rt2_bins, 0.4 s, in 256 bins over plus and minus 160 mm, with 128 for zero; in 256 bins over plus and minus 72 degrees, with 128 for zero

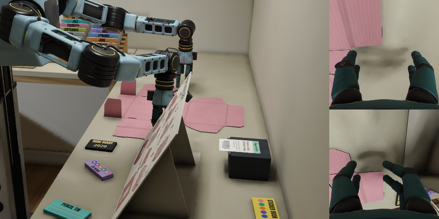R 480 -151 43, -4 -15 -99, -20 -97 16, 54, tips 19 -66 130, 19 4 129, -19 4 129, -19 -66 131. L 584 369 44, 1 14 -99, 19 97 14, 112, tips 19 66 131, 19 -67 131, -19 -66 131, -19 66 131. Base. Camera 451 -1452 655, 3 92 -39, 100 -2 3

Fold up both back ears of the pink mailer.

0 129 129 123 128 128 128 130 128 128 128 128 128 128 128 128 128 128 128 128 129 127 124 128 128 128 0 128 128 128 128 128 128 128 128 128 128 128 128 128 128 128
